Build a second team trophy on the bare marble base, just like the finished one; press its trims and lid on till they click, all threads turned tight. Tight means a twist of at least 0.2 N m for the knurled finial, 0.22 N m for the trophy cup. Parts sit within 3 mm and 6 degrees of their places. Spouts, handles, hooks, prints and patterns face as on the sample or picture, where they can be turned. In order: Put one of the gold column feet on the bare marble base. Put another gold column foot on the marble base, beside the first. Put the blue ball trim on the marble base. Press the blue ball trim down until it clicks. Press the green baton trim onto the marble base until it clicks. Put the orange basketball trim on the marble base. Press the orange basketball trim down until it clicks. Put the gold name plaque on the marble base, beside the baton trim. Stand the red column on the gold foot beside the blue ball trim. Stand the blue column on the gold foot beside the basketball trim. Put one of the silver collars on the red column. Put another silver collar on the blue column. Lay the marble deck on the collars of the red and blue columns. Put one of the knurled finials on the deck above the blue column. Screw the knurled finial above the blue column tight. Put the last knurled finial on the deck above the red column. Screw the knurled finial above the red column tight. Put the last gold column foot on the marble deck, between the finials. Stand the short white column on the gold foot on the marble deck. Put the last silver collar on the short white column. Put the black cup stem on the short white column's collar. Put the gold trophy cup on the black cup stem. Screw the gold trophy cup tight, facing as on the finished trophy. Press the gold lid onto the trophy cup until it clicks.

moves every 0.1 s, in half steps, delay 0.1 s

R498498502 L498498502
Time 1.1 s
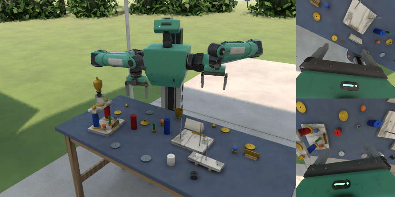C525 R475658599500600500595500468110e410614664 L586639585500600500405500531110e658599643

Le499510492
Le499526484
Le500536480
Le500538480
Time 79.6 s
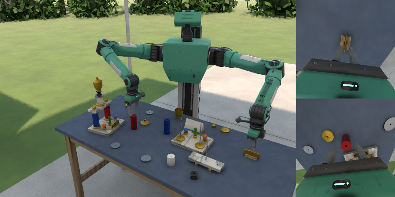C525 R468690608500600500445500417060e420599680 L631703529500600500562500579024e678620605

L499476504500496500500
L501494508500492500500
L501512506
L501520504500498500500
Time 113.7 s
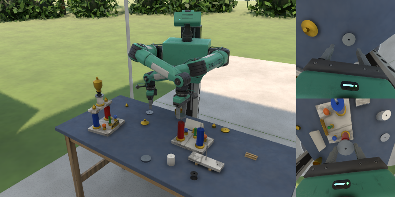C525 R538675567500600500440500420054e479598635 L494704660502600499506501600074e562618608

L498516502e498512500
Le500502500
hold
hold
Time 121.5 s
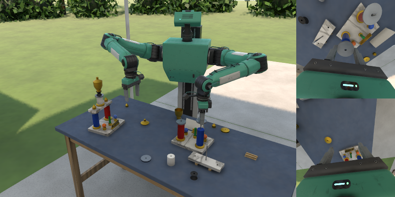C525 R469654585500600500440500420082e431587670 L565673548501600500512500599053e646606593

L500498502
hold
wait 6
L499498504
hold
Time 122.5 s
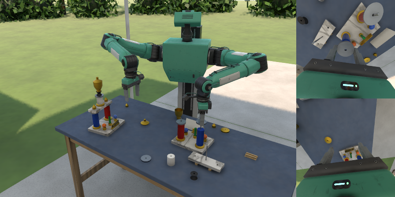C525 R469653585500600500440500420082e431587670 L565673548501600500512500599053e646606593

hold
hold
L500500502
L501504504
L499508504
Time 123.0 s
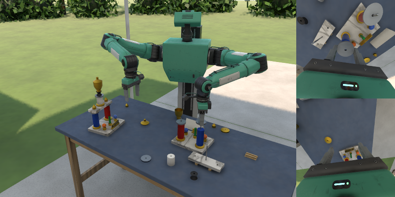C525 R469653585500600500440500420082e431587670 L565674549501600500512500599053e646607593

L499508504
L500506502
L500506502
L500498502
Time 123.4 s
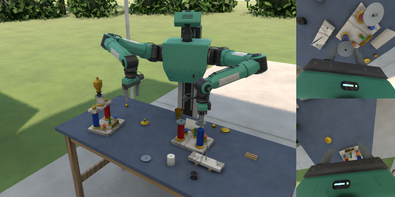C525 R469653585500600500440500420082e431587670 L564675549501600499512501599054e646607592

hold
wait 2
L502498502
hold
hold
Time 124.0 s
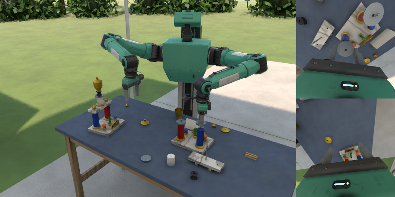C525 R469653585500600500440500420082e431587670 L565675549501600500512500599053e646607592

hold
L499500504
L498500502
L498500500
L500500500
L502498500
L504498501
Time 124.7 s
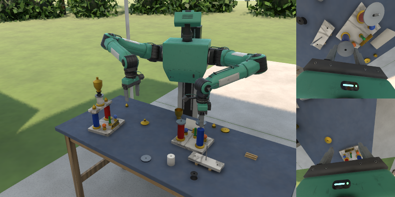C525 R469653585500600500440500420082e431587670 L565675549501600500512500599053e646607592

L505498505
L501498508
hold
L497498507
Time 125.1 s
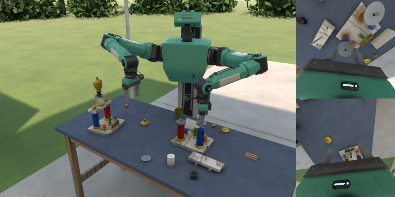C525 R469654585500600500440500420082e431587670 L565675549501600499512501599053e646607592

L495498505
L497498505
L501498504
hold
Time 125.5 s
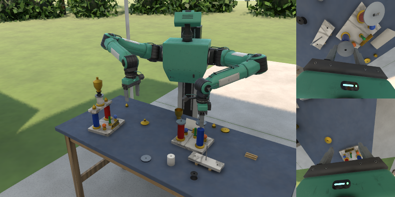C525 R469653585500600500440500420082e431587670 L565675549501600499512501599053e646607592

hold
hold
L500512502
L500526502
L500532502
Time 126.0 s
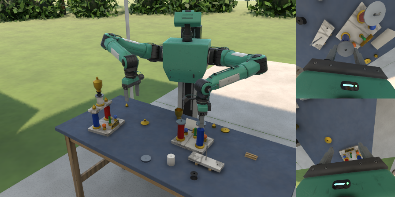C525 R469653585500600500440500420082e431587670 L565679549501600500512500599054e646609592

L500532502
L502532502
L502536502
hold
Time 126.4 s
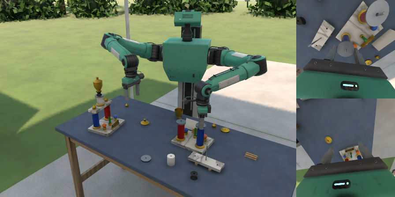C525 R469653586500600500440500420082e431587669 L565680549500600499512501599054e646610592

L503534504502500500515
hold
hold
L500496502500500500500
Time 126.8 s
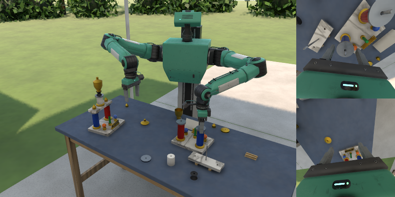C525 R469654585500600500440500420082e431588669 L565685548501600500512500599069e646613592

hold
hold
hold
hold
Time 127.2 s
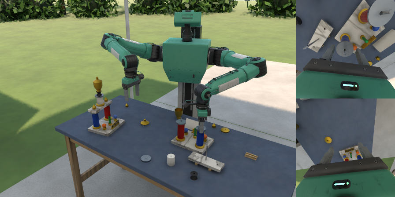C525 R469653585500600500440500420082e431587670 L565684549501600500512500599069e646612592

hold
R514506499497500496500 L500482502e496490501
R530514497495500493500 L500462502e494480501
R545526492490500488500 L500444502e496474503
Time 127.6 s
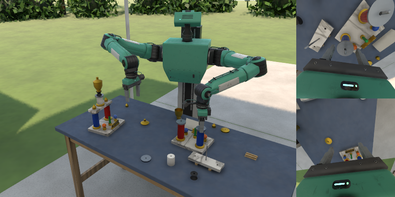C525 R472655585503600498440500420082e431588669 L565680549501600500512500599069e646610592

R559534489489500486500 L501434504
R561536487489500484500 L501422508
R559534487489500484500 L500414512500500500474
R543524492490500488500 L501416518e504464509
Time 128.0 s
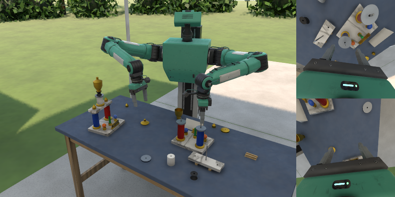C525 R484663581514599490440500420082e431594666 L565665550501600500512500599063e647603594

R528514497493500493500 L502426520e502464510
R514504499 L501444518
R504502501 L500464512
L501484506500500502500
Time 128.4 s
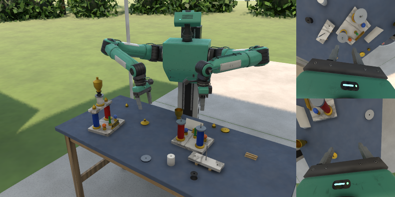C525 R488665581517598487439500420082e431595666 L565652553501600500512500599043e648597595

hold
hold
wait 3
L498498502
R498498502
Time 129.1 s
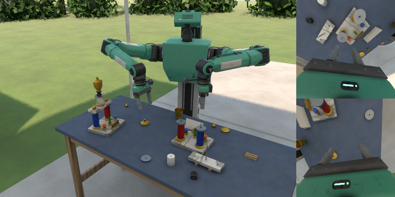C525 R488665580517598487440500420082e431595666 L565652553500600500512500599043e649597596

hold
hold
hold
B501502500
B504509500
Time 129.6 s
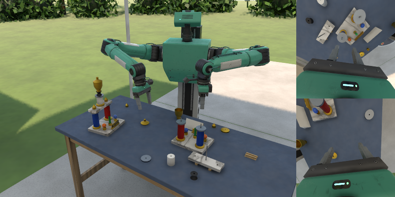C525 R488665580517598487440500420082e431595666 L565652553500600500512500599043e649597595

B509519500
B514529500
B518537501
B521545501
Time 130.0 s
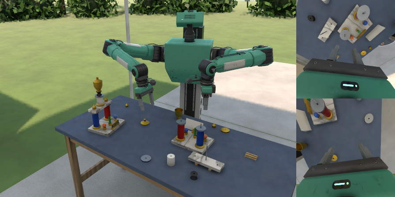C525 R497665571517598487440500420082e440595656 L574652545500600500512500599043e658597587

R502498502 B524551501
B527556501
B529559501
B529560501
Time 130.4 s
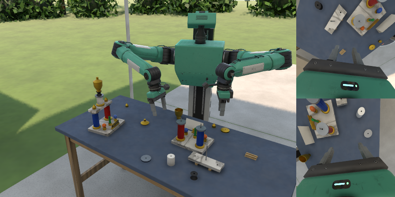C525 R514665556517598487440500420082e459595638 L591652529500600500511500599043e677597569

B528560501
B528559501
B526555501
B524550501
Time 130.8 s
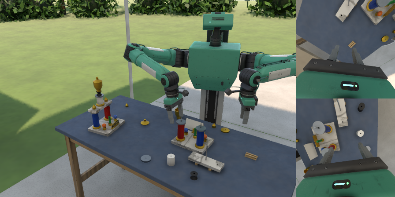C525 R537665533517598487440500420082e480595618 L615652507500600500511500599043e698597549

B520542501
B516535501
B512526500
B508516500
